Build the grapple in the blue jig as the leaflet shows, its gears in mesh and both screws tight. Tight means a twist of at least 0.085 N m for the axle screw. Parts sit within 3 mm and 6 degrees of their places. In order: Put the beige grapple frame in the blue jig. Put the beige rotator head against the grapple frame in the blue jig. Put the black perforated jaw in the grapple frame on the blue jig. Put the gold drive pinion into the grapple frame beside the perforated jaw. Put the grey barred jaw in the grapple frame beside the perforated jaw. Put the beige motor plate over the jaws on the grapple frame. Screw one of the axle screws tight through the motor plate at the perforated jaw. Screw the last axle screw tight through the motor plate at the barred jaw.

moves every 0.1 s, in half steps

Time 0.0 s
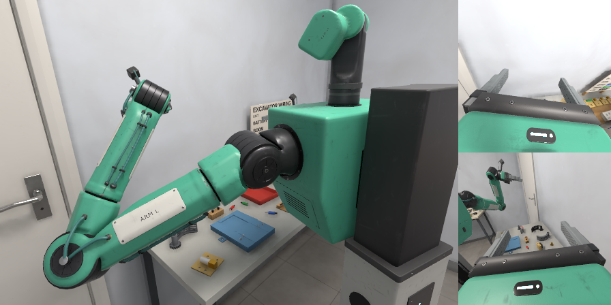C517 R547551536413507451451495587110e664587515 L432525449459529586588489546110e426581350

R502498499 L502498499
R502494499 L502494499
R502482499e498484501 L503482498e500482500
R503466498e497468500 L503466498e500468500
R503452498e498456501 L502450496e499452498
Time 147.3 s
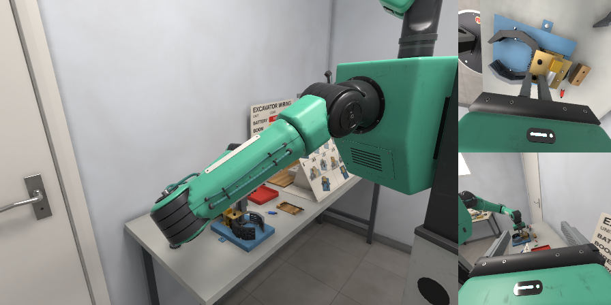C517 R591526545413507451451495587110e709562524 L506617449500600500422500562014e474566362

hold
hold
hold
L500498497500504500500
L500498497500526500500
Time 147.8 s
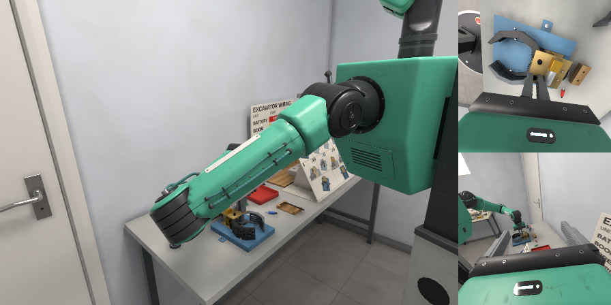C517 R591526545413507451451495587110e709562524 L506617449500600500422500563008e474566362

L502500499500552500500
L502500499501582502500
L500498497501602502500
L500498497501612502500
L500500497501614502500
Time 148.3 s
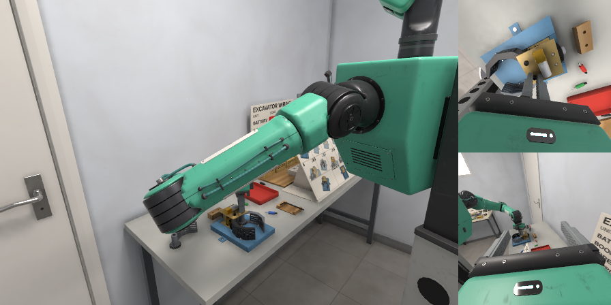C517 R591526545413507451451495587110e709562524 L506617449500600500496500600008e471560363

L500500497501614502500
L500498497501614502500
L500500497503616500500
L500500497503614500500
L500500497501614502500
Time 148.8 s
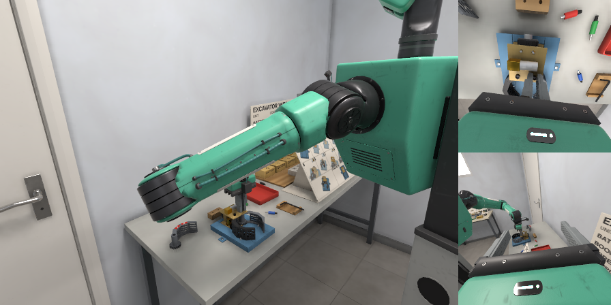C517 R591526545413507451451495587110e709562524 L506617449500600500584500555008e468555364

L500500497501616502500
L500500497501614502500
L500500497501614502500
L500498497501614502500
L500500497501616502500
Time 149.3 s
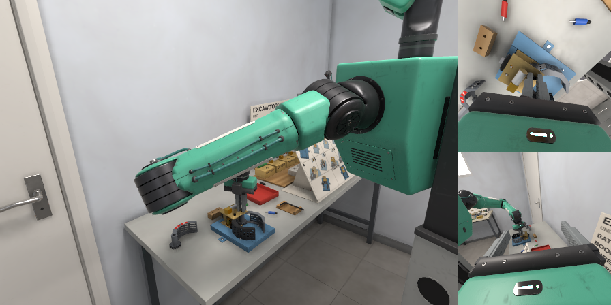C517 R591526545413507451451495587110e709562524 L506617449500600500590500456008e467551366

L500500497501614502500
L500500497501616502500
L500500497501614502500
L500498497501614502500
L500498497501616502500
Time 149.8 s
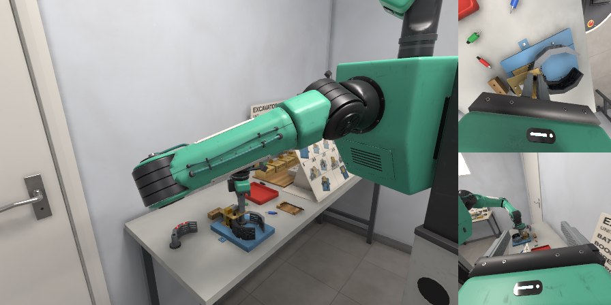C517 R591526545413507451451495587110e709562524 L506617449500600500507500400008e465549367

L500500497501614502500
L500500497501614502500
L500500497500614500500
L499500498500614500500
L500500497501610502500
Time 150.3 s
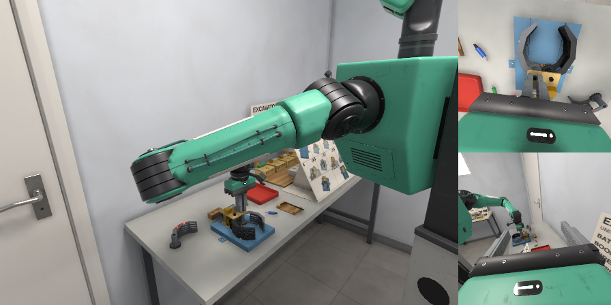C517 R591526545413507451451495587110e709562524 L506617449500600500418500443008e465546368

L499498498501594502500
L500498497501572502500
L500498497501546502500
L500498497500526500500
L499500498500512500500
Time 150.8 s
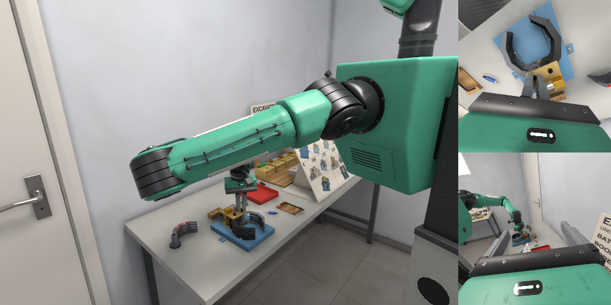C517 R591526545413507451451495587110e709562524 L506617449500600500401500488008e464545368

hold
hold
hold
L500498497500498500514
L500498497500498500505
hold
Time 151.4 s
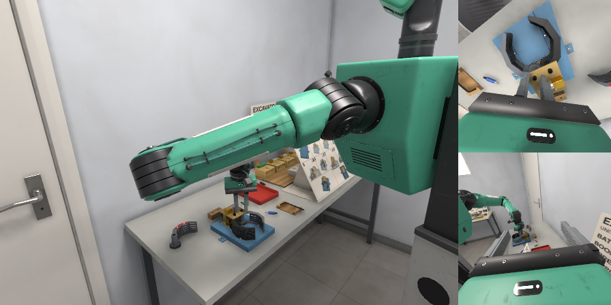C517 R591526545413507451451495587110e709562524 L506617448500600500401500488019e464545368

hold
L502500499500488500500
L502500499500464500500
L502498499500436500500
L502498499500412500500
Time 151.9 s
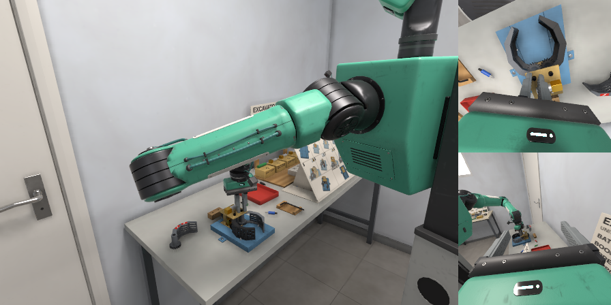C517 R591526545413507451451495587110e709562524 L506618448500600500407500464013e464546368

L502498499499398498500
L502498499499392498500
L500498500499390498500
L502500499497392500500e501506504
L502498499497392500500
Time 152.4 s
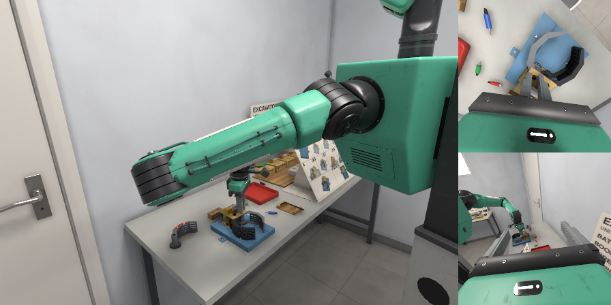C517 R591526545413507451451495587110e709562524 L506618448500600500476500403013e465547367

L502498499500392500500
L502498499500390500500
L502498499500392500500
L502498499499392498500
L500500497499392498500
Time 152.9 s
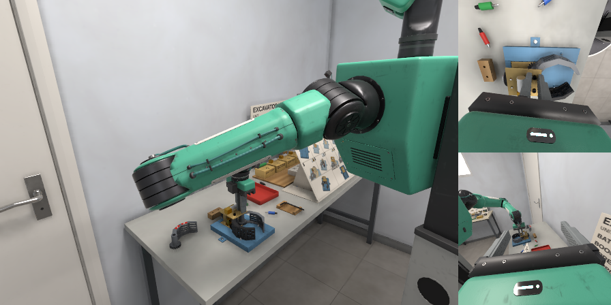C517 R591526545413507451451495587110e709562524 L506617449500600500559500420013e466549366

L500500497499390498500
L502498499498390501500
L502498499498392501500
L502498499499392498500
L502498499499390498500
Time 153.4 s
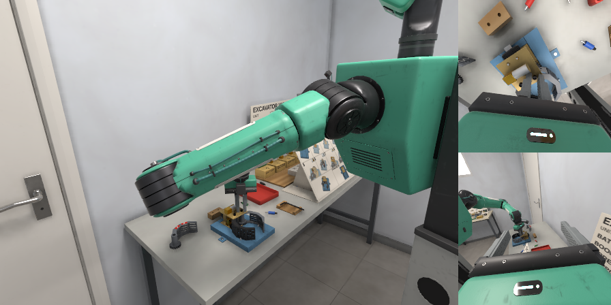C517 R591526545413507451451495587110e709562524 L506618449500600500600500505013e467553365

L502498499500392500500
L502500499500392500500
L499498498499392498500
L502498499499392498500
L502498499497390500500
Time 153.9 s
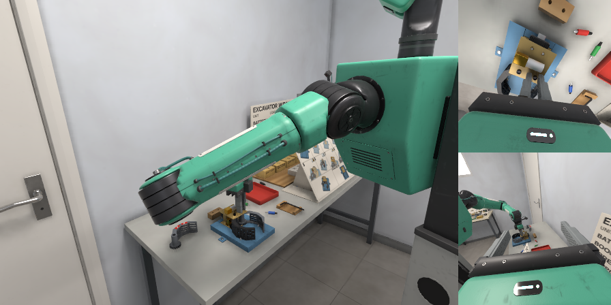C517 R591526545413507451451495587110e709562524 L506617449500600500552500585013e469557363

L502500499497390500500
L500500497497390500500e509520499
L502498499500402500500
L500498500500420500500
L500498497500444500500
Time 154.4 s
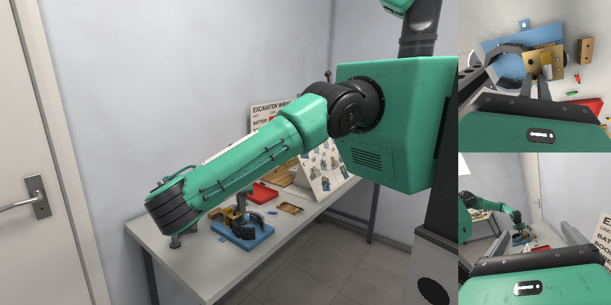C517 R591526545413507451451495587110e709562524 L506617449500600500462500592013e472562362

L500498497500466500500
L502498499500484500500
hold
hold
L502498499500500500487
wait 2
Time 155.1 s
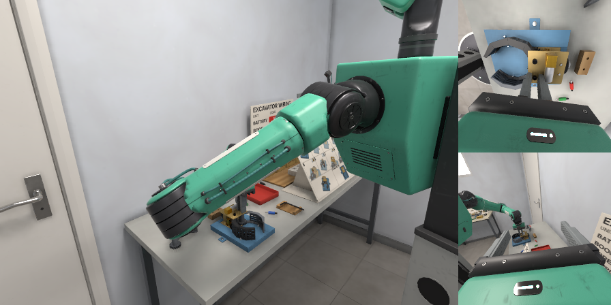C517 R591526545413507451451495587110e709562524 L506617449500600500442500582013e473563362

hold
hold
hold
L500500497500504500500
L500500497500524500500
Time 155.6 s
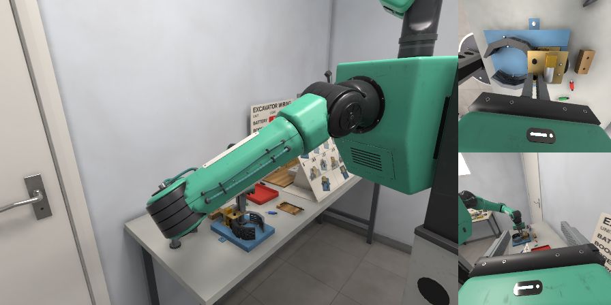C517 R591526545413507451451495587110e709562524 L506617449500600500444500583008e473563362

L500500497501552502500
L500500497501582502500
L500500497501602502500
L500500497501610502500
L500500497501612502500
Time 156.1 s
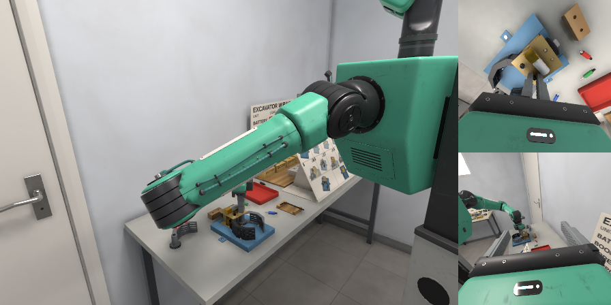C517 R591526545413507451451495587110e709562524 L506617449500600500523500597008e470558363

L500500497501614502500
L500500497501612502500
L500500497501612502500
L500500497501612502500
L500500497501612502500
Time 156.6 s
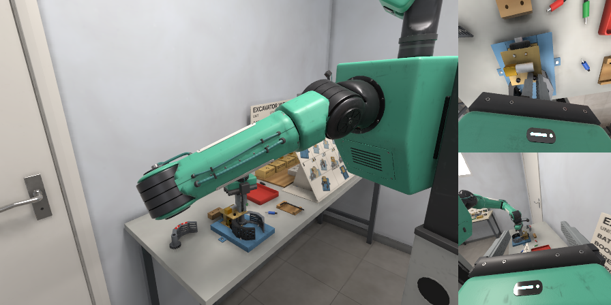C517 R591526545413507451451495587110e709562524 L506618449500600500595500531008e468554365

L500500497501614502500
L500500497501614502500
L500500497501614502500
L500500497501614502500
L500500497501614502500
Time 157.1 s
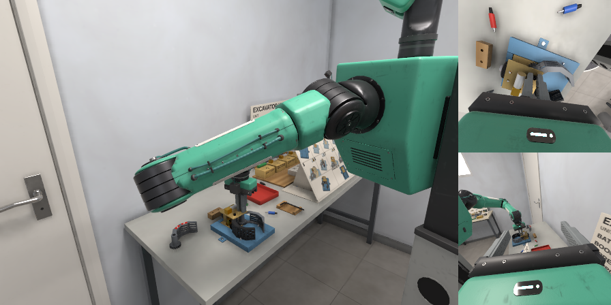C517 R591526545413507451451495587110e709562524 L506618449500600500576500435008e466551366

L500500497501612502500
L500498497501614502500
L500498497501612502500
L500498497501614502500
L500500497500612500500
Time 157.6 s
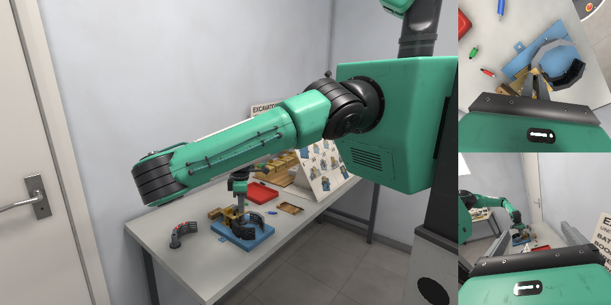C517 R591526545413507451451495587110e709562524 L506618449499600500485500401009e465548367

L500500497500612500500
L500498497500594500500
L500498497501572502500
L500498497501546502500
L500500497500526500500
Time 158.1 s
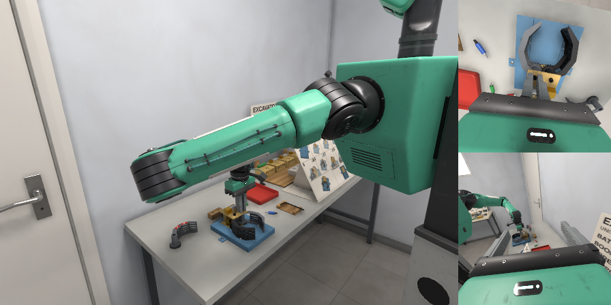C517 R591526545413507451451495587110e709562524 L506618449500600500427500432008e465546367

L500500497500512500500
hold
hold
L500498497500526500500
L500498497500552500500
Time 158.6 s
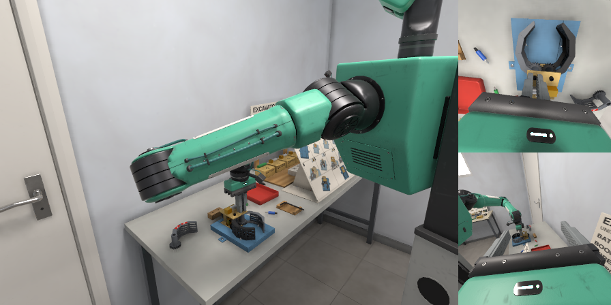C517 R591526545413507451451495587110e709562524 L506618449500600500417500444009e464546368

L499498498501562502500
L499498498501556502500
L500498497501540502500
L499498498500524500500
L500498500500512500500
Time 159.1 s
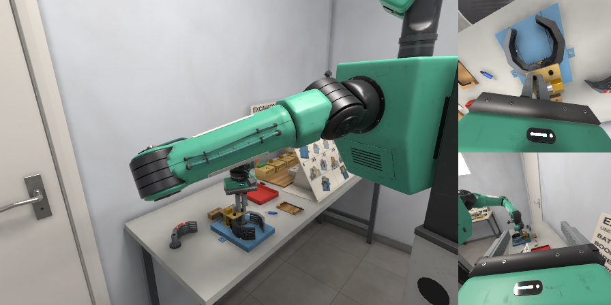C517 R591526545413507451451495587110e709562524 L506618448501600500402501478009e464545368

hold
hold
L499498498501500502515
L499498498501500502504
L502500499
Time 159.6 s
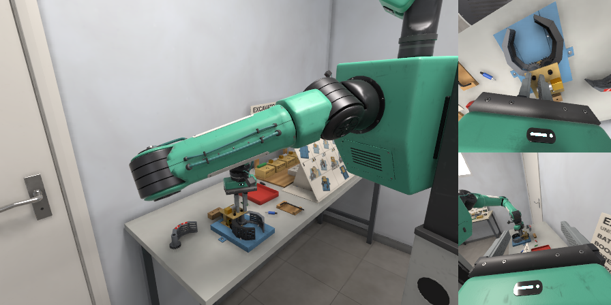C517 R591526545413507451451495587110e709562524 L506618449500600500402500478013e464545368

hold
hold
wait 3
L500484497
L500466500500498500514
L493442507500492500500
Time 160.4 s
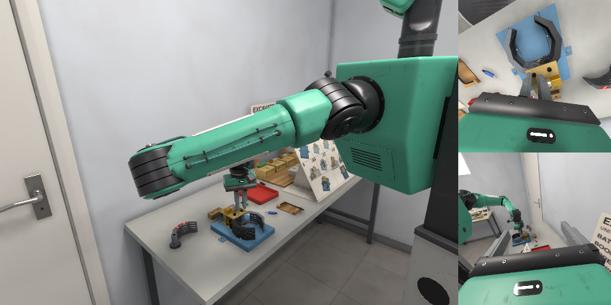C517 R591526545413507451451495587110e709562524 L506613449500600500403500477025e464544368

L484426516500484500526
L475416527500474500500
L470416534498466501500
L472428532497470500500
L480446524499478498500
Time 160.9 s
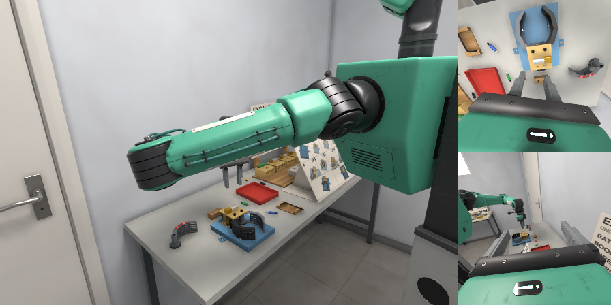C517 R591526545413507451451495587110e709562524 L499594456500600500411500455040e462540371

L488466514500486500500
L493482505501492502500
L498492501
hold
hold
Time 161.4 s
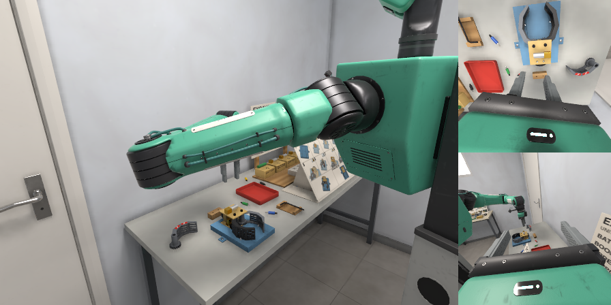C517 R591526545413507451451495587110e709562524 L498590458500600500413500450040e462540373

hold
hold
hold
hold
hold
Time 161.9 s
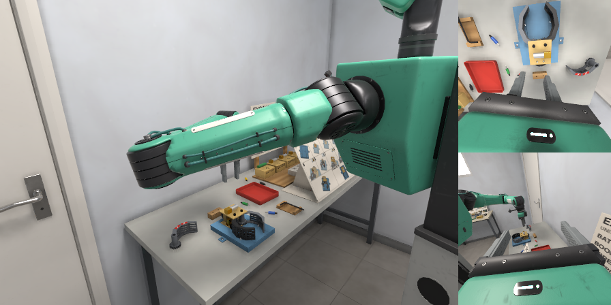C517 R591526545413507451451495587110e709562524 L498590458500600500413500450040e462540373

done
